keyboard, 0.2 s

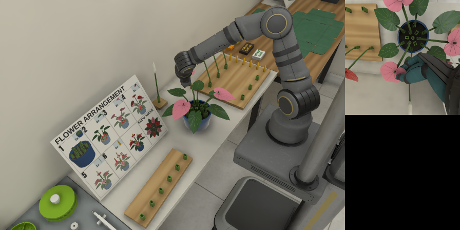R -3 755 920, -13 37 92, 6 93 -36, 0, tips 13 34 104, 18 44 104, 2 44 104. Base. Camera 980, -5 74 67, 100 7 0

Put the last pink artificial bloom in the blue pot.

> f4
